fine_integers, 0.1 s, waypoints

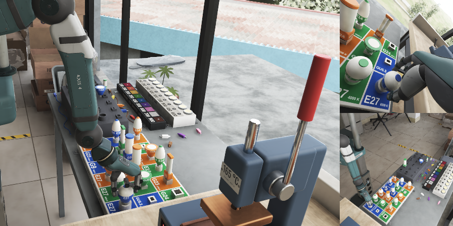R 192 492 99, 0 0 -100, 29 96 -1, 32, tips 6 13 125, 24 76 125, 6 44 70. Base. Camera 1010 195 787, -81 41 -42, 41 91 10
19220,49193,9911,-4600,-31057,82,3205,561,1306,12453,2417,7650,12520,629,4373,6963,0,0,0

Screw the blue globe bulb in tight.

19242,49181,9951,-4643,-31105,62,164,299,3446,12461,2790,5633,12223,628,4375,6902,-23,0,-1
